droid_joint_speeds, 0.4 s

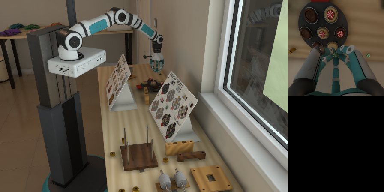R joints -65 68 58 0 54 -11, 355 629 973, 0 0 -100, 25 97 0, 17, tips 0 -17 146, 17 -6 146, 10 13 146, -9 13 146, -16 -5 146. Torso joints 872. Base. Camera 1132 -1224 1773, -39 80 -46, 90 43 0

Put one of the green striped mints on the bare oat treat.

[0.07, 0.15, -0.19, 0.00, 0.04, -0.07, 0.99, 0.000, 0.001, -0.002, 0.000, 0.000, 0.000, 0.000, 0.000, 0.000, -0.003, 0.001, -0.002, 0.000, -0.002, -0.001, 0.000, 0.000, 0.000, 0.000]
